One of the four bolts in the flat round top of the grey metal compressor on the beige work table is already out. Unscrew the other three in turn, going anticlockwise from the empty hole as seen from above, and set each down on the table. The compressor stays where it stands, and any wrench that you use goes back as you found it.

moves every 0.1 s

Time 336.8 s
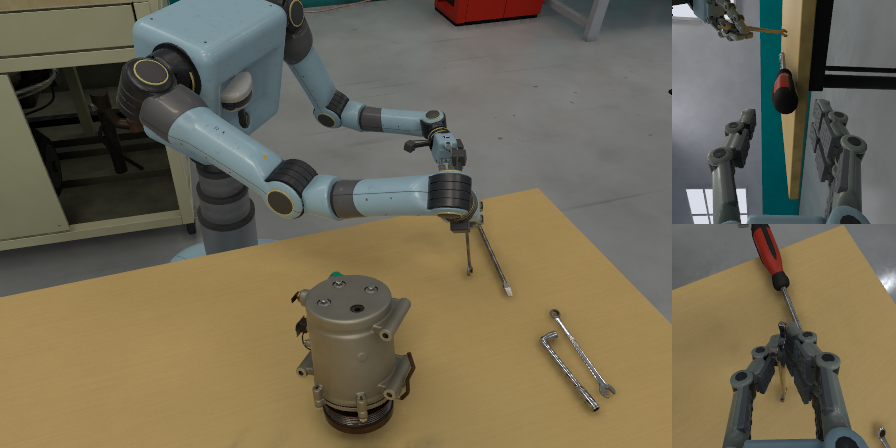C541 R569679464537572558593471476000e479663464 L577700528511504401499600504054e499706620

Re494479503 Le495478493
Re494479503 Le495478493
Re495478502 Le496478493
Re496477502 Le497478493
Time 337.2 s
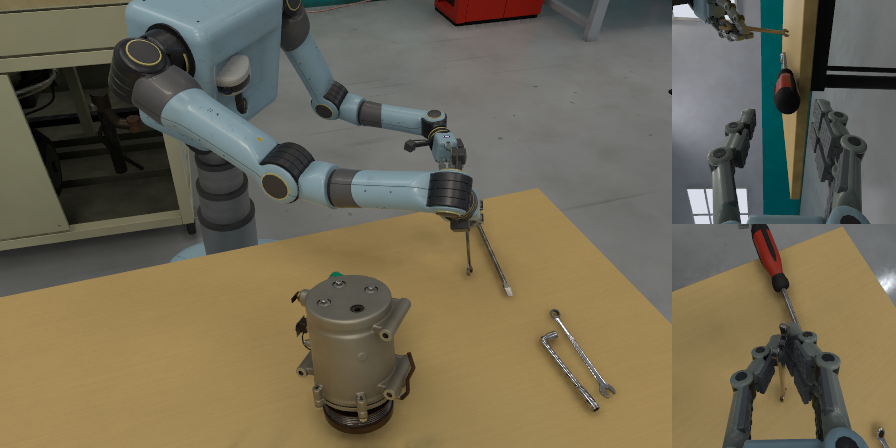C541 R568679464537572559593471476000e477654465 L576700528511504401500600504054e498697617

Re496477502 Le498478493
R499499500e497477501 Le499478493
Re497476501 L499499500500500500500e499478493
Re498476501 Le500479493
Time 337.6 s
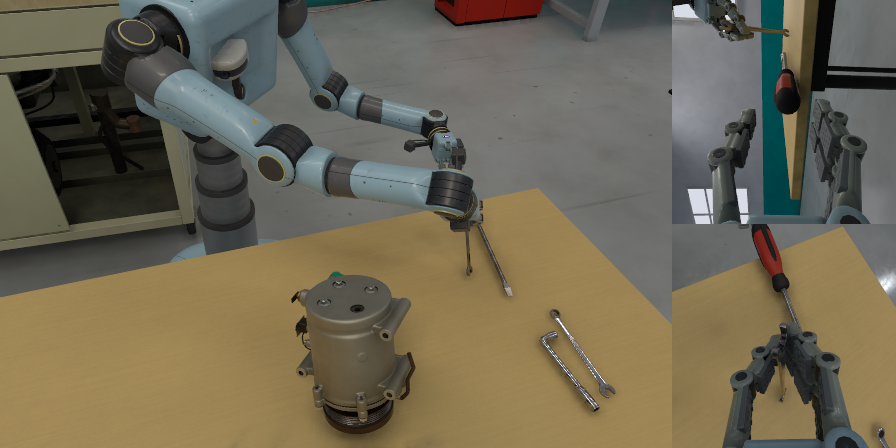C541 R568679464538572559593471476000e475644466 L576700528511504401500600504054e497688615

R499499500e499481500 L500499500e500483495
Re499487500 L500499500e501489496
R500498500 Le500494498
R500498500
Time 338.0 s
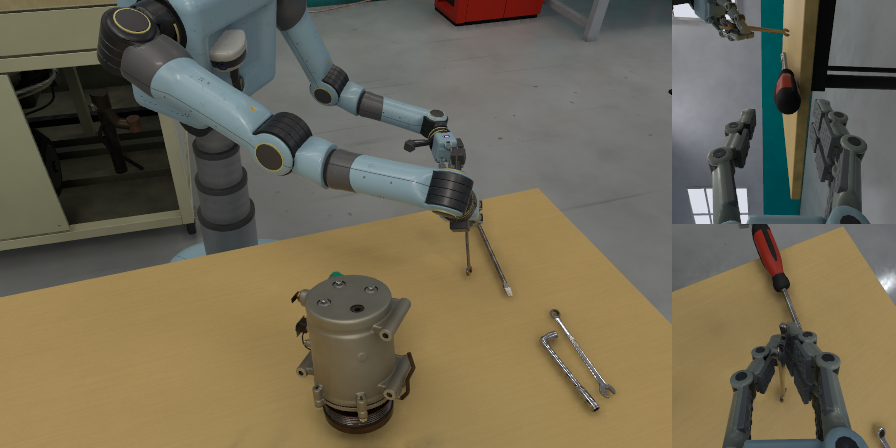C541 R568679464538572558593471476000e475638466 L576700528511504401499600504054e497683613

hold
hold
hold
R499499500499500500500
R497501502496498498500
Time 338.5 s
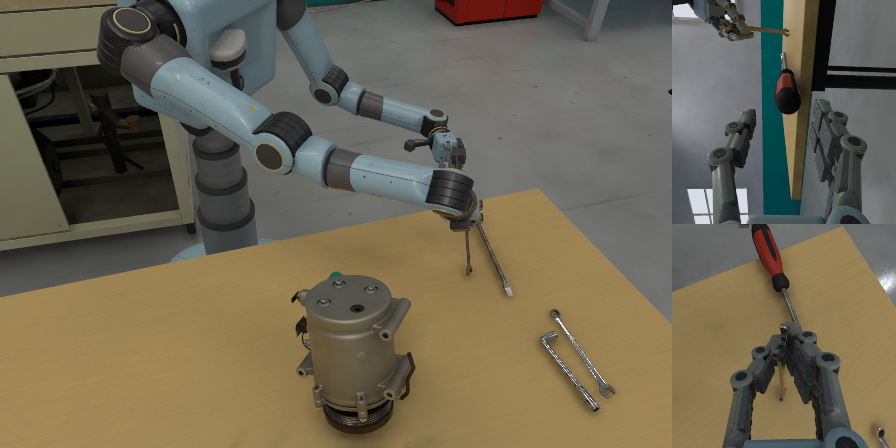C541 R568679464538572558593471476000e475638466 L576700528511504401500600504054e497683613

R495504504493495497500
R492507506491492497500
R491507506489490497500
R488509505488487496500
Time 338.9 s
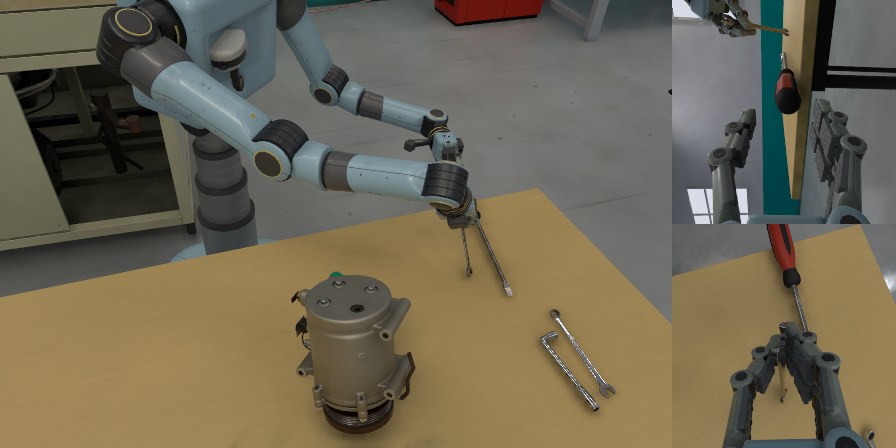C541 R566681466535577552593465489000e473645470 L576700528511504401500600504054e497683613

R486511504487484496500
R485512502487481496500
R484512500487479497500
R483512497487477497500
